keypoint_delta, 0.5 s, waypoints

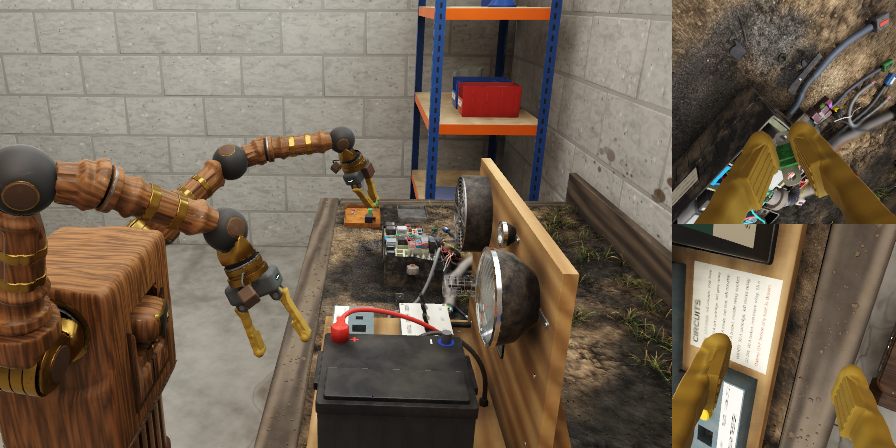R -93 529 874, 40 91 -10, -90 41 12, 71. L 101 525 1608, 41 89 20, 41 -38 83, 10. Camera 1386, 0 35 94, 100 0 0

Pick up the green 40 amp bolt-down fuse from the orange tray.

R498495500503497500505500500 L509506444501511440524488450
